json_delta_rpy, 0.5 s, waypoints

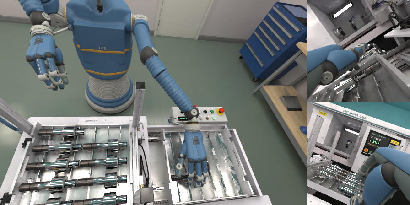R 684 -112 315, 53 27 -80, 83 2 56, 56, tips 27 33 198, 37 115 199, 7 116 199, -17 53 108. L 1060 523 46, 49 0 -87, -87 0 -49, 0, tips 107 -152 127, 37 -151 199, 7 -168 199, -22 -169 194. Camera 1185 188 908, -54 18 -82, 9 98 16

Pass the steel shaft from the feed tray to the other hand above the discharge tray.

{"right": {"position": {"x": -0.1, "y": -0.6, "z": -0.1}, "rotation": {"roll": 0.0, "pitch": 0.1, "yaw": 0.0}, "thumb": {"thumb_x": 0.1, "thumb_y": -0.8, "thumb_z": -0.3}, "index": {"index_x": 0.7, "index_y": -0.2, "index_z": 0.0}, "ring": {"ring_x": 0.0, "ring_y": 0.0, "ring_z": 0.2}}, "left": {"position": {"x": -23.6, "y": 0.1, "z": -30.1}, "rotation": {"roll": 0.1, "pitch": 3.3, "yaw": -0.1}, "thumb": {"thumb_x": -0.3, "thumb_y": -0.3, "thumb_z": 0.2}, "index": {"index_x": -0.1, "index_y": 0.4, "index_z": 0.0}, "ring": {"ring_x": 0.1, "ring_y": 0.4, "ring_z": 0.0}}}
